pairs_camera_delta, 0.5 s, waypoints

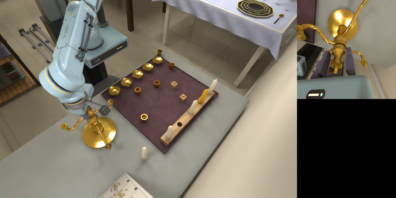R -218 58 561, -2 57 82, -10 81 -57, 41. Camera 684, 2 -58 -82

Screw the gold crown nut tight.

position x=+17 y=-7 z=+5 rotation rx=+1.3 ry=-34.3 rz=-49.3
